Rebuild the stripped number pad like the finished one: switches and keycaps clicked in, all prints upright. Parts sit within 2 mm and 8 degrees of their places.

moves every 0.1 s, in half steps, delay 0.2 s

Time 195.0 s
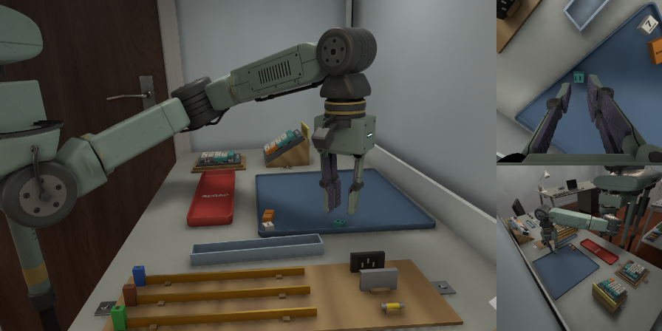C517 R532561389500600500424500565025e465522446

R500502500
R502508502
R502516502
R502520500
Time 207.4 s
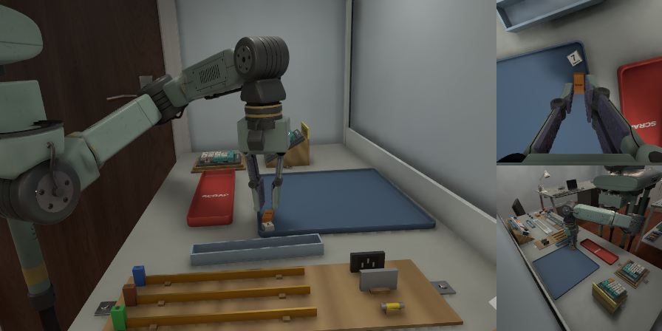C517 R500562399500600500403500523013e441520464

R500506500
R500508500
R500512500
R500512500
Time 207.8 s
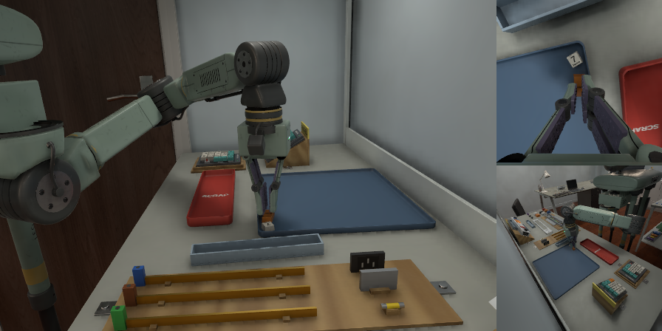C517 R500564399500600500403500522007e441521465

R502508500
R502504502
R506504505
R511504509
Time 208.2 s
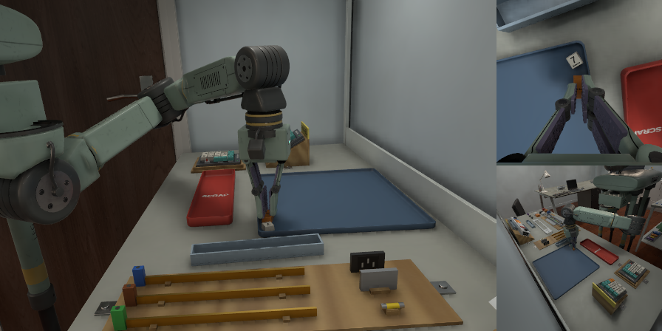C517 R500565399500600500403500523007e441522465

R515506513
R515506515
R514504517
R513504513
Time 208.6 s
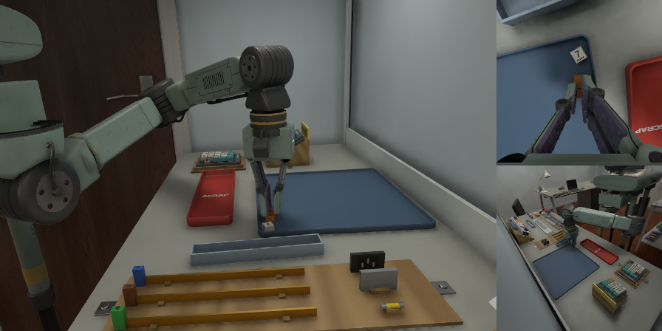C517 R502565400500600500403500523007e442522465

R507504507
R504496502
R502488502500502498518
R500484500
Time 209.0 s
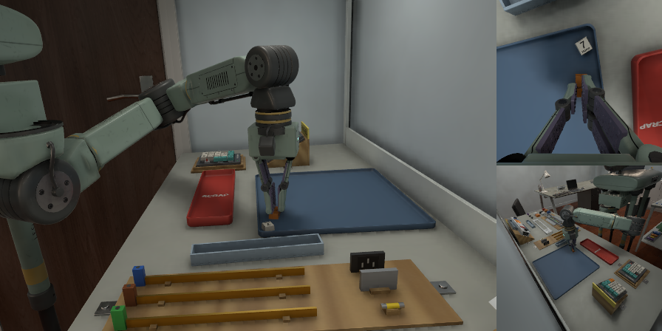C517 R504565403499600500403499522007e442522465

R498486500500500500500
R498490500
R498492498
R500494498
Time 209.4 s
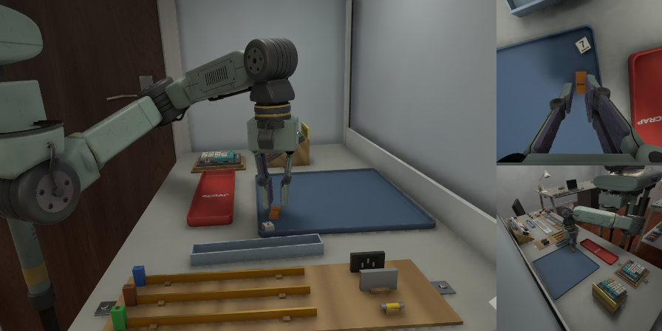C517 R504562403500600500403500523022e441521465

hold
hold
hold
R498506500500500500497
R496514500
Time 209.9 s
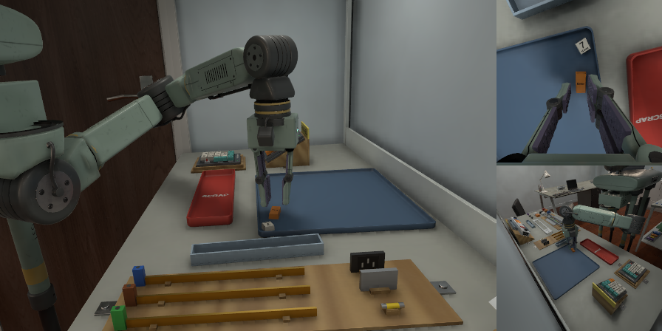C517 R504561402500600500403500523025e442521464

R496520500
R498522500
R500514500
R500506500
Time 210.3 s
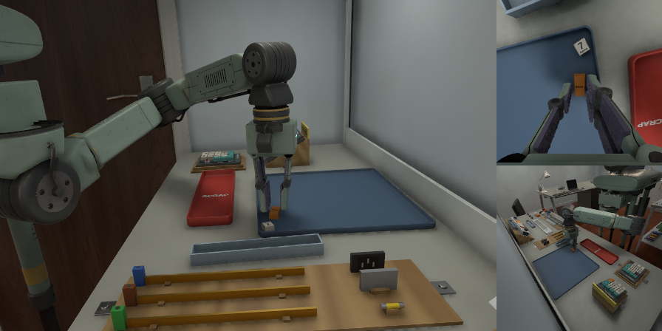C517 R503564402500600500403500523022e441522465

hold
R500500500500500500478
hold
hold
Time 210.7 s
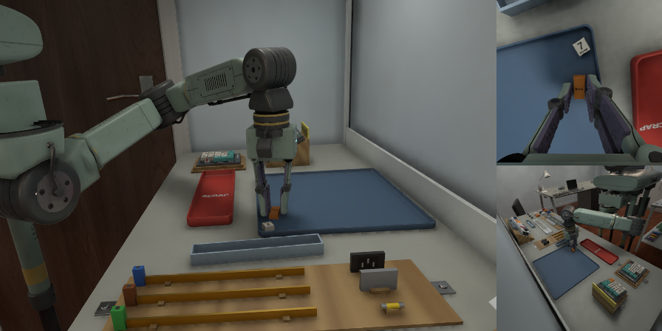C517 R503566402500600500403500523022e441523465

hold
hold
hold
hold
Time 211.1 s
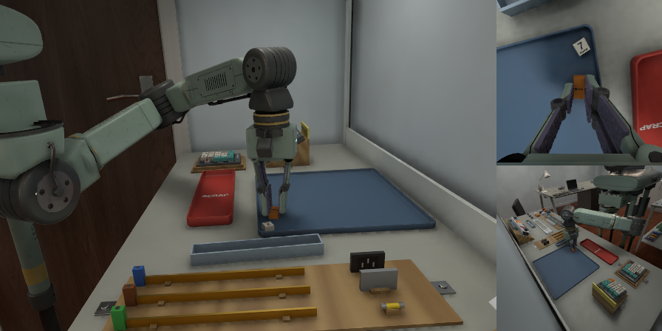C517 R503566402500600500403500523016e441523465

hold
R500488500
R500474500
R495468508500496500500
R490468519500488500500
